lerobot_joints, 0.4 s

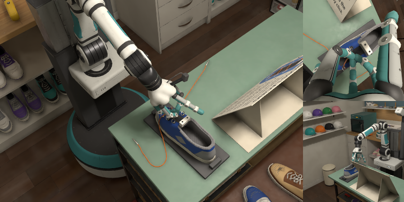R joints 6 0 104 21 53 71, 607 12 134, 43 24 -87, 10 -97 -22, 0, tips 0 -7 135, 103 -33 138, 6 4 137, -6 5 136, -101 -33 138. Torso joints 454. Base. Camera 1087 -420 1114, -48 33 -81, 66 75 -8
{"j1.pos": 6.4, "j2.pos": 0.0, "j3.pos": 104.1, "j4.pos": 21.0, "j5.pos": 52.9, "j6.pos": 71.2, "grip.pos": 0, "thumb_x.pos": 0.0, "thumb_y.pos": -6.8, "thumb_z.pos": 134.9, "index_x.pos": 102.5, "index_y.pos": -33.1, "index_z.pos": 138.1, "middle_x.pos": 6.2, "middle_y.pos": 3.9, "middle_z.pos": 137.1, "ring_x.pos": -6.0, "ring_y.pos": 5.1, "ring_z.pos": 136.4, "little_x.pos": -101.4, "little_y.pos": -32.6, "little_z.pos": 138.0, "t1.pos": 454.2, "forward.pos": 0.0, "left.pos": 0.0, "turn_left.pos": 0.0}

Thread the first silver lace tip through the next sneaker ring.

{"j1.pos": 6.4, "j2.pos": 0.0, "j3.pos": 104.2, "j4.pos": 21.1, "j5.pos": 52.8, "j6.pos": 71.1, "grip.pos": 12, "thumb_x.pos": 0.0, "thumb_y.pos": -17.1, "thumb_z.pos": 133.6, "index_x.pos": 108.5, "index_y.pos": -35.1, "index_z.pos": 133.1, "middle_x.pos": 10.3, "middle_y.pos": 15.1, "middle_z.pos": 135.8, "ring_x.pos": -10.0, "ring_y.pos": 14.1, "ring_z.pos": 134.1, "little_x.pos": -112.3, "little_y.pos": -35.9, "little_z.pos": 129.6, "t1.pos": 454.2, "forward.pos": 0.0, "left.pos": 0.1, "turn_left.pos": 0.0}
